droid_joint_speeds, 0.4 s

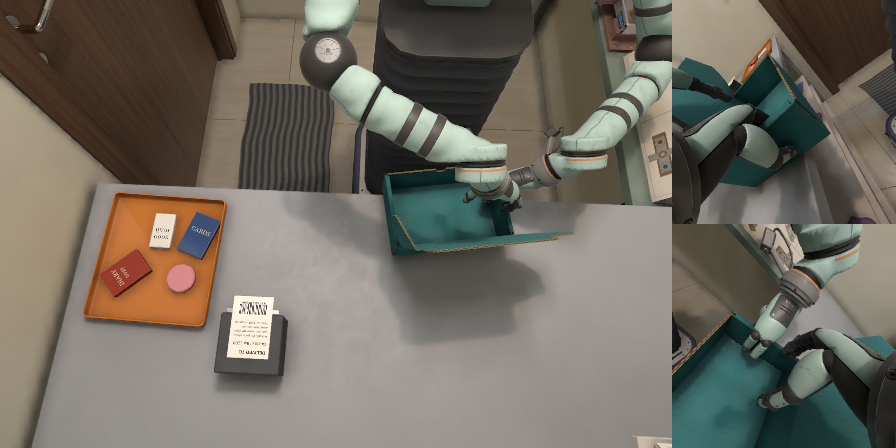R joints 71 20 -76 73 104 -65 -9, 445 62 956, -3 -17 -99, 2 99 -17, 63, tips 12 1 105, 17 77 106, 3 77 105. L joints 22 35 -38 99 83 -68 -20, 395 105 880, 2 -7 -100, -28 96 -7, 3, tips 13 -33 102, 18 -48 105, 4 -51 104. Torso joints 369. Base. Camera 797 -204 1779, -33 -3 -94, -6 100 -1

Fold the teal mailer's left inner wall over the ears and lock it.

[0.00, 0.00, 0.01, -0.02, 0.00, 0.00, -0.01, 0.22, 0.000, 0.000, 0.000, 0.000, 0.000, 0.000, 0.000, 0.000, 0.000, -0.02, -0.02, 0.01, 0.02, -0.10, 0.03, 0.13, 1.00, 0.000, 0.000, 0.000, 0.000, 0.000, 0.000, 0.000, 0.000, 0.000, 0.000, 0.000, 0.000, 0.000]
